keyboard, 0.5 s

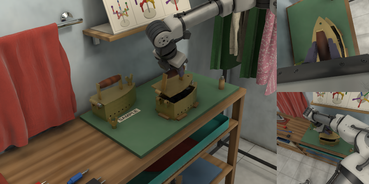R 113 432 949, 31 80 51, 69 18 -70, 29. Base. Camera 603, -3 47 88, 100 7 0

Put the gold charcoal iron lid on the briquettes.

> d12 f12 s9 i3 e1 l2 x29
